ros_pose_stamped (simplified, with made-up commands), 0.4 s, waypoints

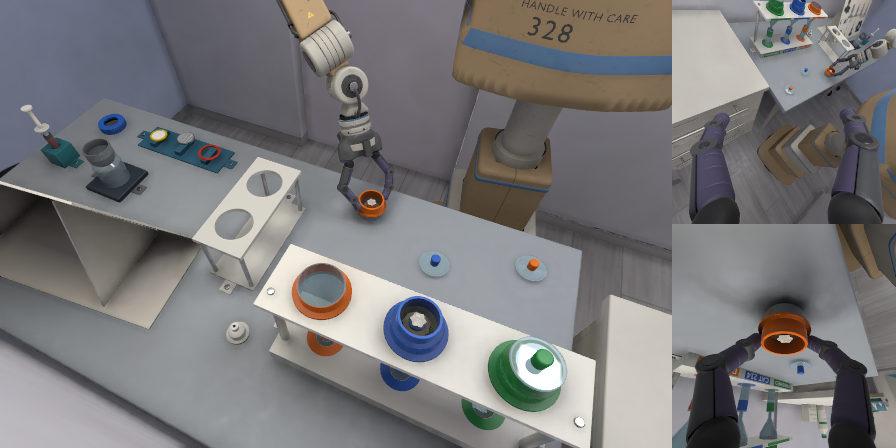R 320 -321 45, 37 32 -87, -66 75 0, 48, tips 0 -32 146, 0 32 146. L 272 338 359, 40 -68 -61, -63 -69 36, 126, tips 0 75 146, 0 -74 147. Base. Camera 859 -237 688, -57 -17 -80, -27 96 -2
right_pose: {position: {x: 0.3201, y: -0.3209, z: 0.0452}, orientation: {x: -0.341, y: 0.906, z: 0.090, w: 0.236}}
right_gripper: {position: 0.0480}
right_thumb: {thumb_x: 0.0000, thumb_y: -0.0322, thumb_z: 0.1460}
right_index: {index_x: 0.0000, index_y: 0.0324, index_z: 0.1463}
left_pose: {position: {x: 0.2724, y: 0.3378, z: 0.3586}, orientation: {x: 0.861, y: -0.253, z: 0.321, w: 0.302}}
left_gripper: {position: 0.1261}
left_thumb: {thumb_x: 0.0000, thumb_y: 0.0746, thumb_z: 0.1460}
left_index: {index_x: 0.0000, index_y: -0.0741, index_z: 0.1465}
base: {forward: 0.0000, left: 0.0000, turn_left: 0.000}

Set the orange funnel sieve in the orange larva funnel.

right_pose: {position: {x: 0.3246, y: -0.3209, z: 0.0675}, orientation: {x: -0.331, y: 0.909, z: 0.087, w: 0.237}}
right_gripper: {position: 0.0324}
right_thumb: {thumb_x: 0.0000, thumb_y: -0.0208, thumb_z: 0.1433}
right_index: {index_x: 0.0000, index_y: 0.0156, index_z: 0.1426}
left_pose: {position: {x: 0.2722, y: 0.3378, z: 0.3586}, orientation: {x: 0.861, y: -0.252, z: 0.321, w: 0.303}}
base: {forward: -0.0001, left: -0.0002, turn_left: 0.000}
